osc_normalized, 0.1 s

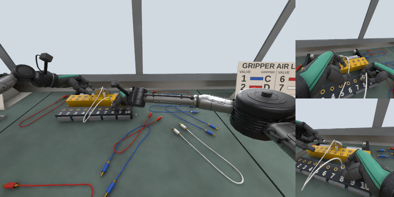R 634 155 69, 4 69 -72, 100 0 5, 2, tips 17 35 124, 16 58 125, 7 45 64, -10 43 57, -21 42 52. L 654 258 150, 0 -70 -72, -100 0 0, 15, tips 15 -26 124, 15 -68 126, 6 -44 74, -10 -40 66, -21 -39 59. Base. Camera 192 -4 426, 81 -4 -58, -4 -100 1

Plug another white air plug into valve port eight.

[0.000, -0.004, -0.023, 0.000, 0.000, 0.000, 1.00, 0.002, 0.022, -0.013, 0.005, -0.023, -0.016, 0.000, 0.000, 0.000, 0.000, 0.000, 0.000, 0.000, 0.000, 0.000, 0.000, 0.000, 0.000, 0.000, 0.000, 0.000, 0.70, 0.000, 0.000, 0.000, 0.000, 0.000, 0.000, 0.000, 0.000, 0.000, 0.000, 0.000, 0.000, 0.000, 0.000, 0.000, 0.000, 0.000, 0.000]
